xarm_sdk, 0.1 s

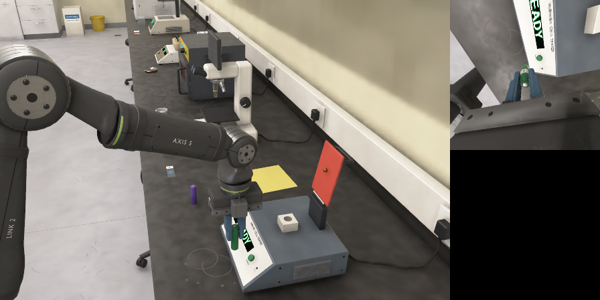R 192 -496 136, 0 0 -100, 1 -100 0, 17. Camera -505 -314 734, 86 -20 -47, -23 -97 -1
arm.set_servo_cartesian([191.6, -495.7, 136.0, -179.7, 0.1, 0.6])
arm.set_gripper_position(130)

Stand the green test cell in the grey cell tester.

arm.set_servo_cartesian([209.9, -545.5, 153.7, -180.0, 0.0, 0.6])
arm.set_gripper_position(0)
